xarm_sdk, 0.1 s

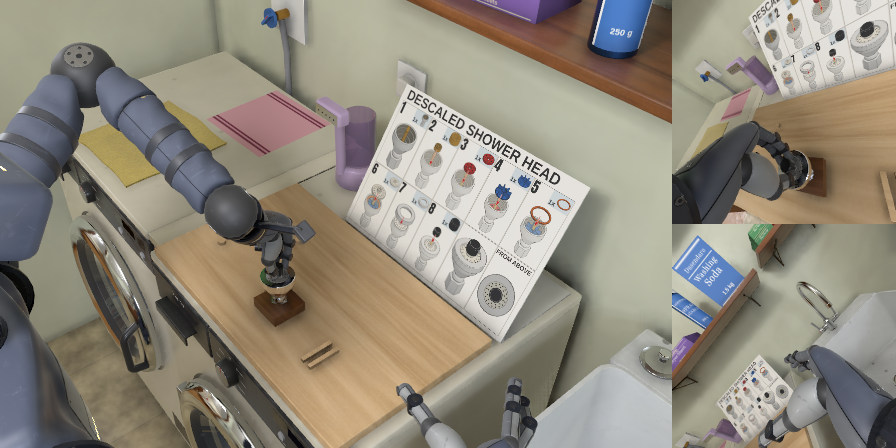R 457 -273 316, 50 86 -10, 86 -51 -7, 96, tips 15 -12 123, 21 106 124, 4 106 125, -13 107 122, -28 104 102. L 495 183 121, 0 0 -100, -80 -60 0, 13, tips 16 -32 124, 23 -60 125, 6 -60 125, -10 -40 59, -21 -40 54. Camera 88 -569 930, 44 63 -64, 82 -57 0
right.set_servo_cartesian([457.1, -272.8, 315.6, -146.0, -83.3, 25.5])
right.set_gripper_position(850)
right.move_thumb(14.9, -12.0, 123.1)
right.move_index(21.1, 105.6, 124.2)
right.move_middle(3.9, 106.3, 125.3)
right.move_ring(-12.5, 106.7, 121.6)
right.move_little(-28.1, 104.3, 102.2)
left.set_servo_cartesian([494.9, 183.3, 121.2, 179.8, -0.1, -53.4])
left.set_gripper_position(117)
left.move_thumb(16.3, -31.7, 123.9)
left.move_index(23.4, -60.2, 124.9)
left.move_middle(6.0, -59.6, 125.2)
left.move_ring(-9.5, -39.7, 58.9)
left.move_little(-21.3, -39.9, 53.7)

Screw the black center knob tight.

right.set_servo_cartesian([457.4, -272.8, 315.5, -146.0, -83.3, 25.5])
left.set_servo_cartesian([495.1, 183.4, 122.0, 179.8, -0.1, -78.9])
left.set_gripper_position(0)
left.move_thumb(16.3, -48.7, 117.9)
left.move_index(22.4, -52.2, 121.9)
left.move_middle(5.8, -50.9, 121.2)
left.move_ring(-9.6, -40.7, 57.7)
left.move_little(-21.3, -40.9, 51.7)
